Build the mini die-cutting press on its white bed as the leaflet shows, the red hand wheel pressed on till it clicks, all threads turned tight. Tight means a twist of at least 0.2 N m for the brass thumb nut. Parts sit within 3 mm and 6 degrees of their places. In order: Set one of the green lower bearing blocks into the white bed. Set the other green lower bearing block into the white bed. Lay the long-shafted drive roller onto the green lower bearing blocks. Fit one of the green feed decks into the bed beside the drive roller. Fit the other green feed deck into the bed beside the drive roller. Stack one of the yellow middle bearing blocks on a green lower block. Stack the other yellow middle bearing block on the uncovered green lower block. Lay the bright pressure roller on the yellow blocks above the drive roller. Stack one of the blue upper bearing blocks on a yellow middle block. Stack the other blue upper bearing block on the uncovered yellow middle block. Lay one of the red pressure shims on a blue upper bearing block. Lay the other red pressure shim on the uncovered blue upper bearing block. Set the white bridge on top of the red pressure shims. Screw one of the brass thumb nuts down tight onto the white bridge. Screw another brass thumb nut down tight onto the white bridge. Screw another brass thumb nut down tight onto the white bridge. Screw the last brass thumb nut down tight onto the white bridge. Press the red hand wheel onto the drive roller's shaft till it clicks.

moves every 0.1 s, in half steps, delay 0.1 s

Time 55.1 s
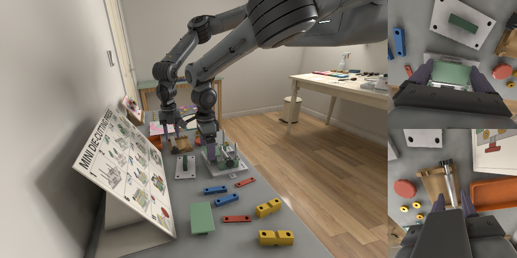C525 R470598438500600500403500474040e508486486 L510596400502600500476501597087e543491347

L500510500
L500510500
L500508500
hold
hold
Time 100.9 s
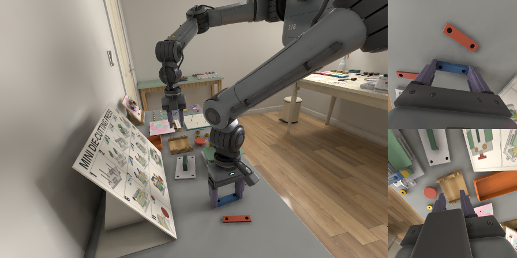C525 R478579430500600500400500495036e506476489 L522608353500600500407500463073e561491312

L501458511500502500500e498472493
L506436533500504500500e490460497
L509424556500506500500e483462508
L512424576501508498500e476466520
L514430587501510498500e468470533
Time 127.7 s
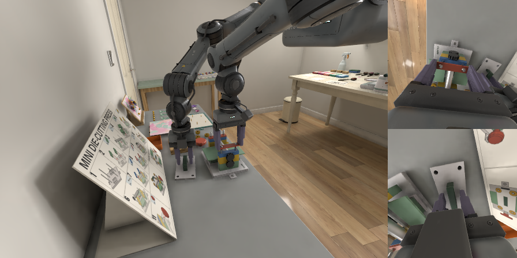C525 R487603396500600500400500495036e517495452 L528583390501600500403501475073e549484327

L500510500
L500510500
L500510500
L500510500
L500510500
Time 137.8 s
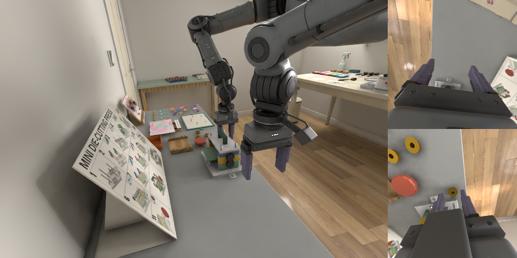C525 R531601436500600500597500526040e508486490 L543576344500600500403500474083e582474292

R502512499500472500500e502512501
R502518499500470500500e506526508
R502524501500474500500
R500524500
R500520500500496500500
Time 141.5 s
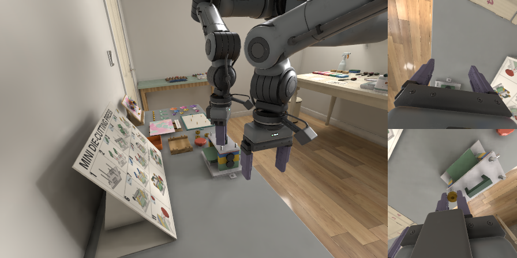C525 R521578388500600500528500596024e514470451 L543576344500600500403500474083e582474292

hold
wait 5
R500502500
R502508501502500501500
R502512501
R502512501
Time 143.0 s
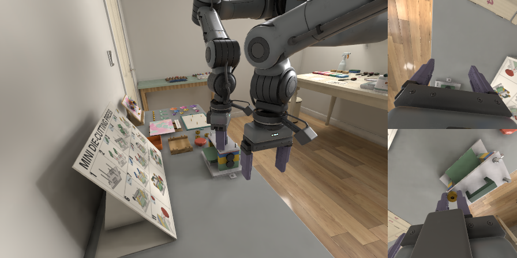C525 R521582388500600500529500596023e514473450 L543576344500600500403500474083e582474292

R500500500
hold
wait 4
R500500500500548500506
R500500500500596500500
R499500502500612500500
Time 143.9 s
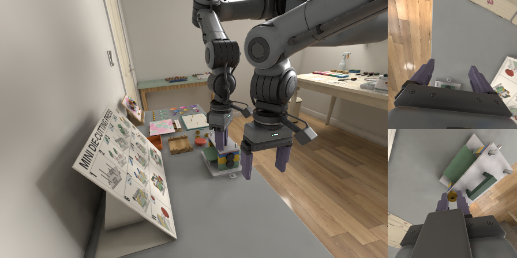C525 R521583388500600500552500585023e514474450 L543576344500600500403500474083e582474292

R499500502500612500500
R499500502500612500500
R499500502500614500500
R499500502500614500500
R501500502500612500500e500514506
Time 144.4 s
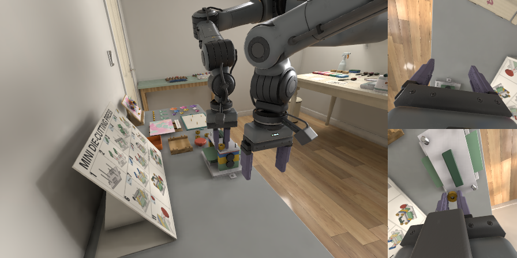C525 R521583388500600500600500494023e513484455 L543576344500600500403500474083e583474292

R501500502500612500500e500500500
R502500501500614500500e500500500
R502500501500614500500e500498500
R502500501500614500500e500500500
R502500501500612500500e500498500
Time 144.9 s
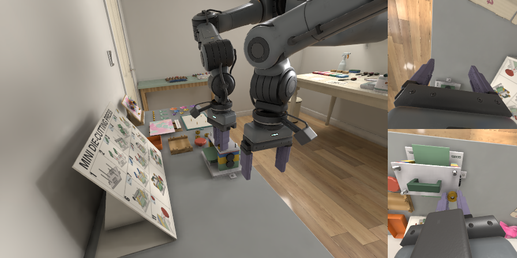C525 R521583388500600500541500409023e513486456 L543576344500600500403500474083e582474292

R502500501500612500500e500500500
R502500501501614498500e500500500
R502500501500614500500e500498500
R502500499500612500500e501500498
R502500499500612500500e501498498
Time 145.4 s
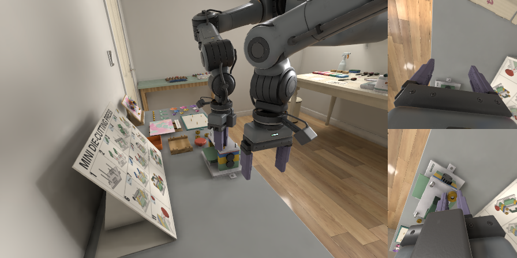C525 R521583389499600500438500421023e513486456 L543576344500600500403500474083e582474292

R501500498500614500500e501500498
R501500498498614499500e499502502
R501500498498614499500e499500502
R501500498500612500500e501498498
R501500498500614500500e501498498
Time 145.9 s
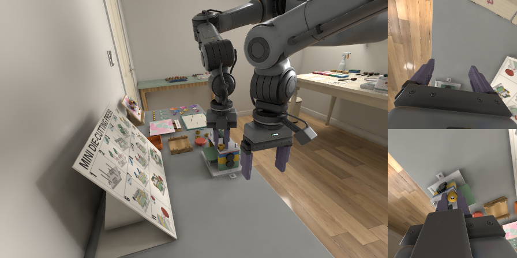C525 R521583389500600500402500518023e513486455 L543576344500600500403500474083e583474292

R501500498498614499500e499504502
R498500499500614500500
R498500499500604500500
R498500499500566500500
hold
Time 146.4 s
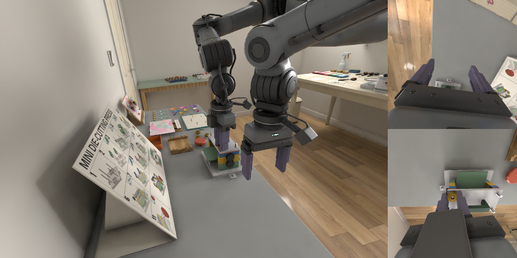C525 R522583389500600501463500593023e514490456 L543576344500600500403500474083e583474292

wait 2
R498500499500500500510
R498500499500498500500
R498500499500496500500
R500500500500488500500
R502500501500450500500
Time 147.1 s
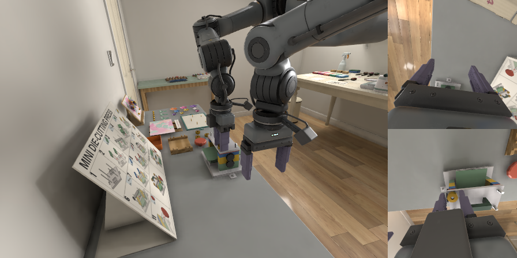C525 R521583388500600500466500594033e514491456 L543576344500600500403500474083e582474292

R500500500500410500500e496470493
R500500500498394499500
R500500500500390500500
R500500500500390500500e499468489
R501500498500392500500
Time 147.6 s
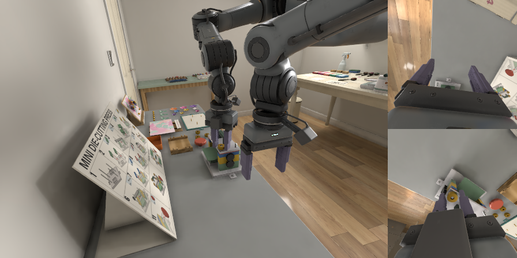C525 R521583389500600500409500542033e513485455 L543576344500600500403500474083e582474292

R500500500500390500500e501462488
R501500502500390500500
R499500502500392500500
R500500500500392500500e505466483
R501498498500390500500
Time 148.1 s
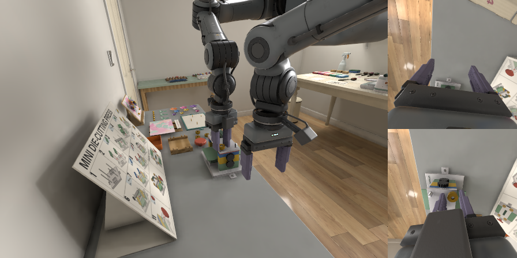C525 R521583389500600500418500443033e514475451 L543576344500600500403500474083e582474292

R500498500500390500500e510458478
R498500499500392500500e507468483
R500500500500390500500e504490493
R500500500500390500500e501496498
R500500500500392500500e498500501
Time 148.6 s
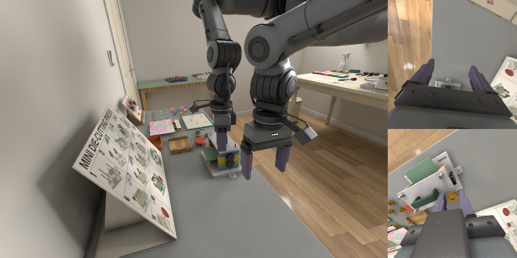C525 R521583388500600500510500400033e516467447 L543576344500600500403500474083e583474292

R500500500500392500500e500502500
R500500500500390500500e498500501
R500500500500390500500e498498501
R500500500500390500500e497504503
R500500500500390500500e498500501
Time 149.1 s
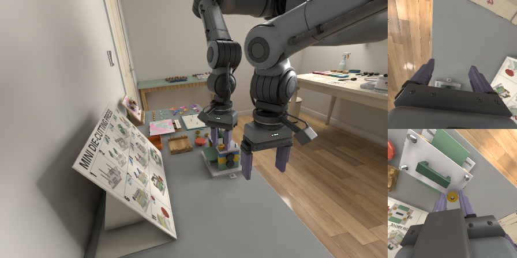C525 R521583388500600500591500459033e516467446 L543576344500600500403500474083e582474292

R500500500500392500500e501496498
R500500500500392500500e498500501
R500500500500390500500e497502503
R500500500500390500500e498500501
R500500500500398500500e501494498
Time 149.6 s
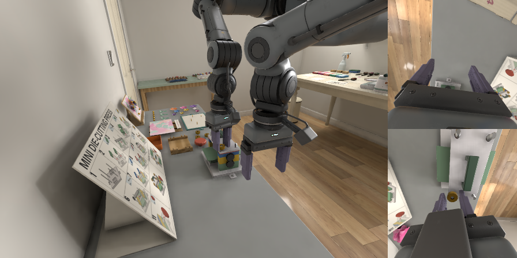C525 R521583388500600500581500559033e516467447 L543576344500600500403500474083e582474292

R500500500500438500500
R500500500500478500500
hold
R500500500
R500500500500502500486
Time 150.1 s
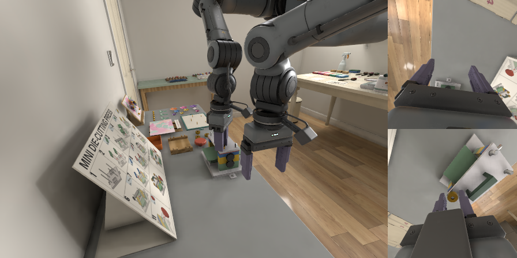C525 R521583388500600500543500590033e516466446 L543576344500600500403500474083e583474292

hold
hold
R500500500500502500500
R500500500500512500500
R500500500500550500500
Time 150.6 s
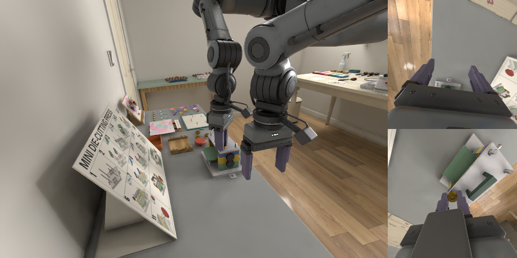C525 R521583388500600500545500589023e516466446 L543576344500600500403500474083e583474292

R500500500500590500495
R500500500500606500500
R500500500500608500500
R500500500500610500500
R500500500500610500500
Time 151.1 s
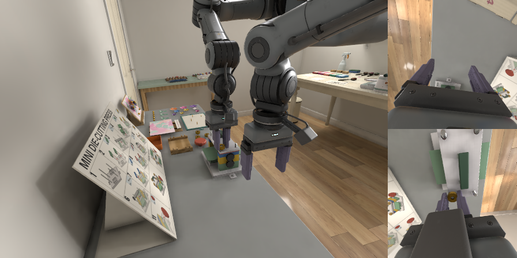C525 R521583388500600500598500522023e514474450 L543576344500600500403500474083e583474292

R500502500500608500500
R500502500500608500500
R500502500498608499500
R500502500498610499500
R500502500500610500500e502520507
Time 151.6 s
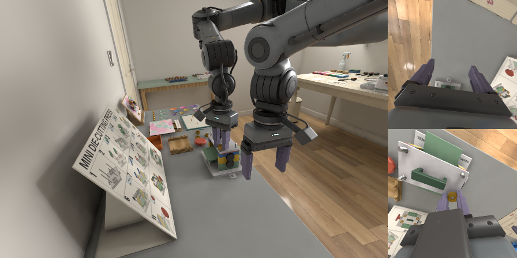C525 R521583388500600500567500426023e513484455 L543576344500600500403500474083e583474292

R500502500500608500500e501508504
R500502500500608500500e500498500
R500502500500610500500e500498500
R500502500500610500500e500498500
R500502500500608500500e500498500
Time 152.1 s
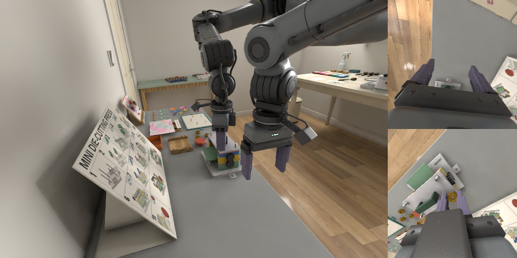C525 R521583388500600500469500405023e513487456 L543576344500600500403500474083e582474292

R500502500500608500500e499500502
R500502500500610500500e499502502
R500502500500610500500e500502500
R500502500500610500500e500498500
R500502500500608500500e500498500
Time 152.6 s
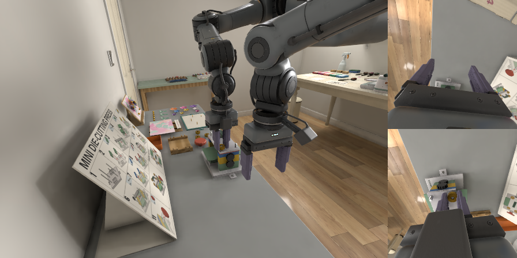C525 R521583388500600500402500479023e513487455 L543576344500600500403500474083e583474292

R500502500500608500500e500498500
R500502500500608500500e500498500
R500502500500610500500e500502500
R500502500500610500500
R500502500500602500500
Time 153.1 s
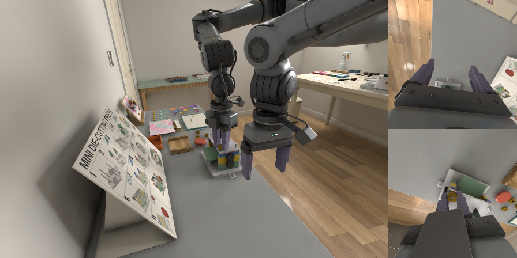C525 R521583388500600500433500574023e513486455 L543576344500600500403500474083e583474292

R500502500500564500500
hold
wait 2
R500502500500500500510
R500502500500498500500
R500502500500496500500
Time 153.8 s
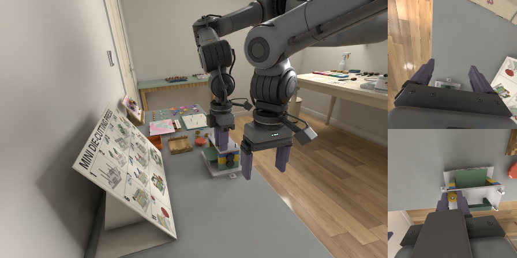C525 R521583388500600500466500594023e514491457 L543576344500600500403500474083e583474292

R500502500500486500500
R500502500500448500500e498480493
R500500500500410500500
R500498500500394500500
R500500500500390500500
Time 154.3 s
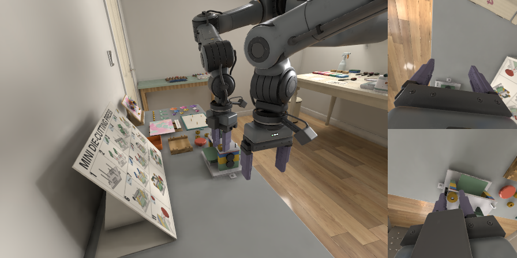C525 R521583388500600500426500568033e513487455 L543576344500600500403500474083e583474292

R501498498500390500500e500462485
R502498499500390500500
R500500500500392500500
R499502502500392500500
R500500500500392500500e505462483
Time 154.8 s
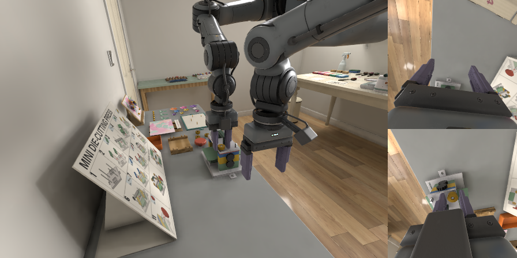C525 R521583388500600500405500469033e513478452 L543576344500600500403500474083e582474292

R501498498500392500500
R500498500500390500500
R500500500500390500500e507462481
R500500500500390500500e506476487
R500500500500392500500e501494498
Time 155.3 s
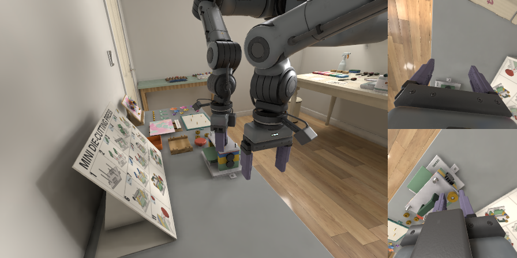C525 R521583388500600500480500402033e515468447 L543576344500600500403500474083e583474292

R499502502500392500500e499504502
R500500500500392500500e498500501
R498498499500390500500e500498500
R500500500500390500500e498500501
R502500501500390500500e498500501
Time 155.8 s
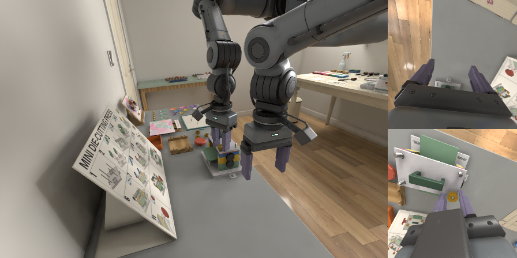C525 R521583388500600500575500434033e516467447 L543576344500600500403500474083e583474292

R500500500500392500500e501496498
R500502500500392500500e503502497
R500500500500390500500e500500500
R500500500500390500500e497504503
R500500500500390500500e500500500
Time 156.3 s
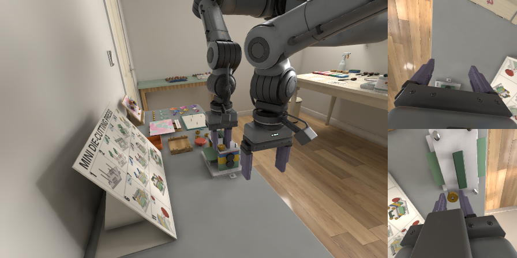C525 R521584389500600500595500532033e516467446 L543576344500600500403500474083e583474292

R500498500500390500500e503498497
R500500500500398500500e503500497
R500500500500438500500
R500500500500480500500
hold
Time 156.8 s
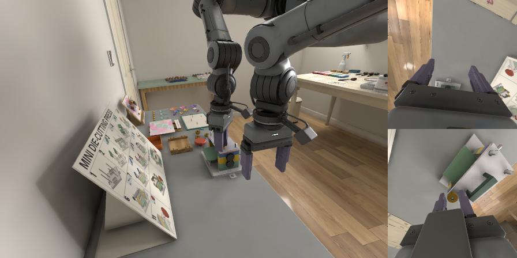C525 R521583389500600500543500590033e516467446 L543576344500600500403500474083e583474292

hold
R500500500500500500486
R500500500500502500500
R500500500500504500500
R500500500500512500500
R500500500500550500500
R500500500500588500500
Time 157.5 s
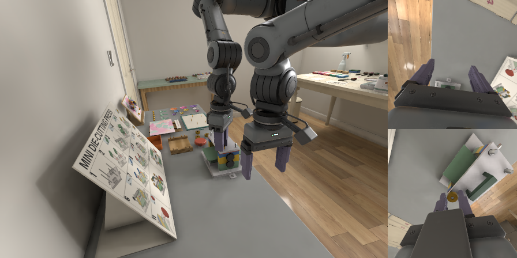C525 R521583388500600500546500589024e516467446 L543576344500600500403500474083e583474292

R500502500500606500500
R500502500500610500495
R500502500500610500500
R500502500500608500500
R500502500500608500500
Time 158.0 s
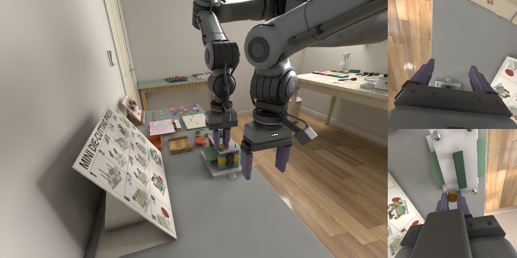C525 R521583388500600500599500512023e514477451 L543576344500600500403500474083e583474292

R500502500500610500500
R500502500500610500500
R500502500500608500500
R500502500500608500500e501512504
R500502500500610500500e501504502
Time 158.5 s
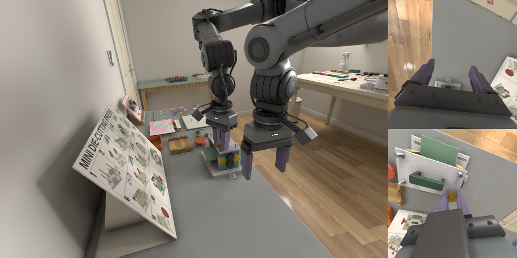C525 R521583388500600500560500420023e513486455 L543576344500600500403500474083e583474292

R500502500500610500500e500498500
R500502500500608500500
R500502500500608500500e500504500
R500502500500610500500e500496500
R500502500500610500500e500500500
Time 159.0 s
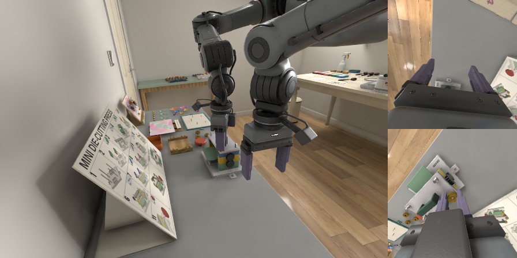C525 R521583388500600500461500408023e513487456 L543576344500600500403500474083e583474292

R500502500500608500500e500500500
R500502500500608500500e500500500
R500502500500608500500e501498498
R500502500500610500500e501502498
R500502500500610500500e501502498
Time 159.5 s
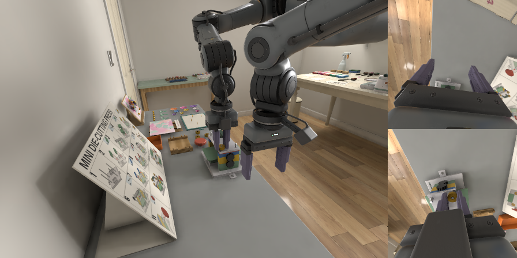C525 R521583388500600500401500488023e513487456 L543576344500600500403500474083e583474292

R500502500500610500500e501502498
R500502500500608500500e501508502
R500502500500608500500
R500502500500602500500e503520505
R500502500500564500500
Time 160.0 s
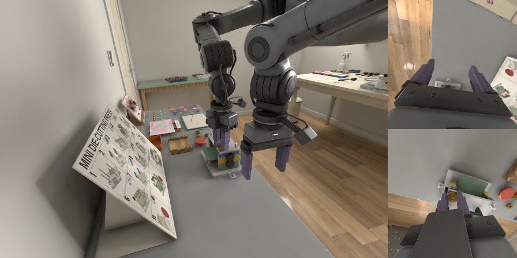C525 R521583388500600500440500580023e514489456 L543576344500600500403500474083e583474292

hold
hold
R500502500500500500500
hold
R500502500500498500510
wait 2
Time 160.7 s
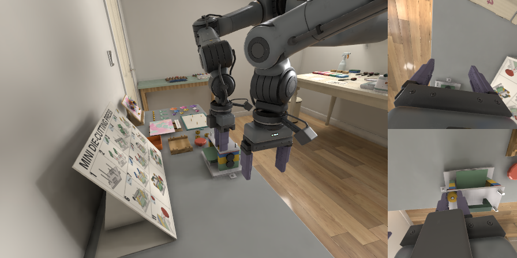C525 R521583388500600500465500594023e514490457 L543576344500600500403500474083e583474292

R500502500500496500500
R500500500500486500500
R500498500500448500500
R500500500500410500500
R500500500500394500500
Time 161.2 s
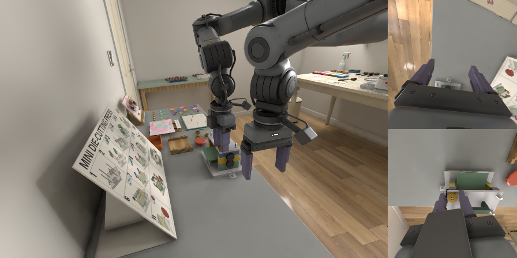C525 R521584389500600500448500586033e514489456 L543576344500600500403500474083e583474292

R500498500500390500500e497466487
R500500500500388500500
R501500498500388500500
R502500499500390500500e502462486
R500500500500390500500
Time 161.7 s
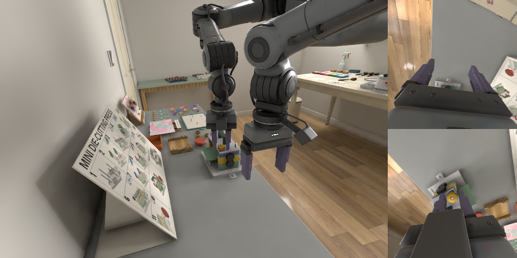C525 R521584388500600500400500497033e513481453 L543576344500600500403500474083e583474292

R498500499500390500500
R500500500500390500500e506462479
R500498500500388500500
R500498500500390500500
R500500500500390500500e505480489
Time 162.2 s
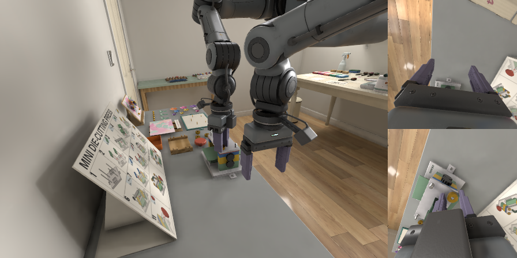C525 R521584388500600500454500411033e515470448 L543576344500600500403500474083e583474292

R502500501500390500500e501492496
R499500502500390500500e497502503
R500500500500390500500e500502500
R500500500500390500500e500502500
R500500500500388500500e498500501
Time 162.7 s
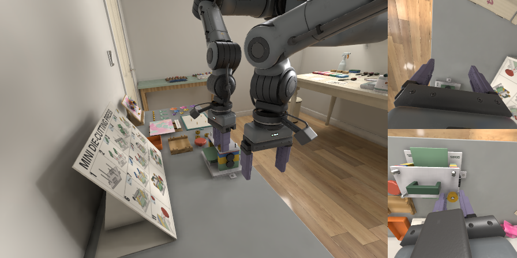C525 R521584389500600500555500416033e516468447 L543576344500600500403500474083e583474292

R500502500500388500500e498500499
R500500500500390500500e498496499
R498500499500390500500e498496499
R500500500500396500500e497506503
R500500500500436500500
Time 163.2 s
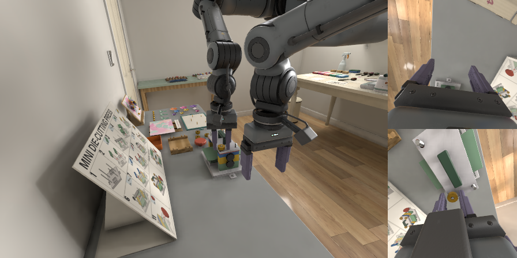C525 R521584389500600500600500508033e516468446 L543576344500600500403500474083e583474292

R500500500500480500500
R500500500
hold
R500500500500500500481
hold
R500500500500502500500
R500500500500504500500
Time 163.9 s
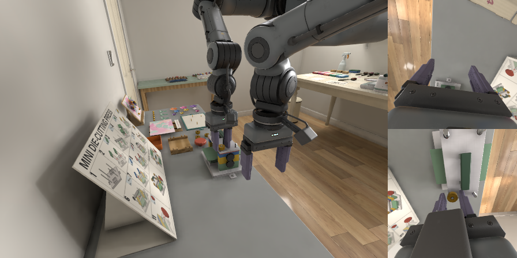C525 R521584388500600500593500536033e516468447 L543576344500600500403500474083e582474292

R500500500500512500500
R500500500500544500500
R500500500500580500500
R500500500500596500500
R500500500500598500500
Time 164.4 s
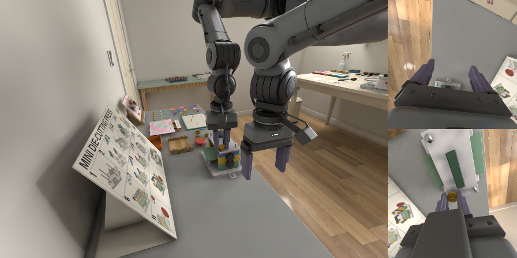C525 R521584388500600500600500502024e515472449 L543576344500600500403500474083e582474292

R500500500500598500500
R500500500500600500500
R500500500500600500500
R500500500500598500500
R500500500500598500500
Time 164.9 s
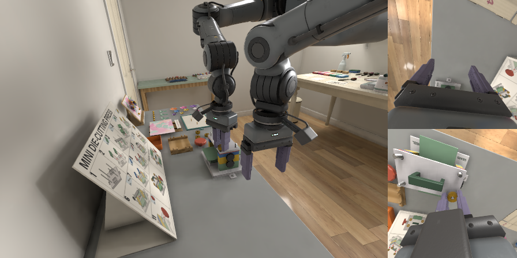C525 R521584388500600500559500420024e513481453 L543576344500600500403500474083e582474292

R500500500500598500500
R500500500500598500500e502522509
R500500500498596499500e499504504
R500500500498576499500
R500500500500556500500e499504502
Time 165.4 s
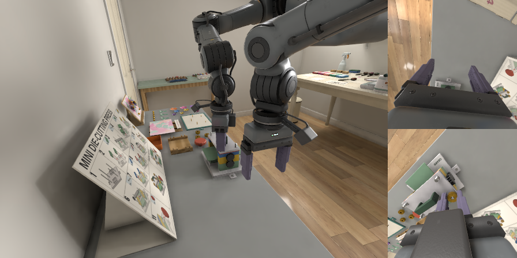C525 R521584388500600500470500405024e514487456 L543576344500600500403500474083e582474292

R500500500500550500500e499494498
R500500500500548500500
R500500500500546500500e501500498
R500500500500546500500
R500500500500546500500e500498500
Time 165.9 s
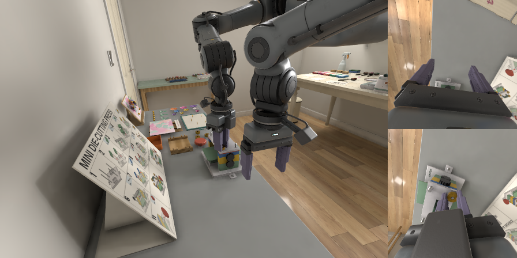C525 R521584388500600500428500430024e514487456 L543576344500600500403500474083e583474292

R500500500500548500500e499490496
R500500500500548500500
R500500500500546500500
R500500500500546500500e501498498
R500500500500548500500
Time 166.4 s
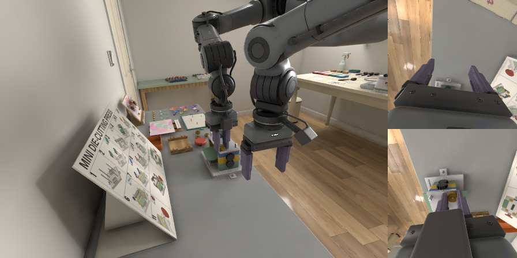C525 R521584388500600500405500469024e514488456 L543576344500600500403500474083e583474292

R500500500500548500500e500502500
R500500500500496500500
hold
hold
hold
